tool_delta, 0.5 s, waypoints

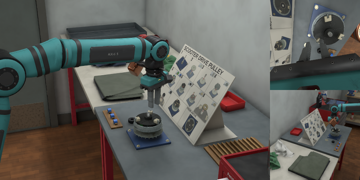R 69 654 1298, 0 100 1, -68 0 -74, 26. Base. Camera 786, 0 42 91, 100 1 0

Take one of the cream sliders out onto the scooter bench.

R555549501500500500500 B500500500
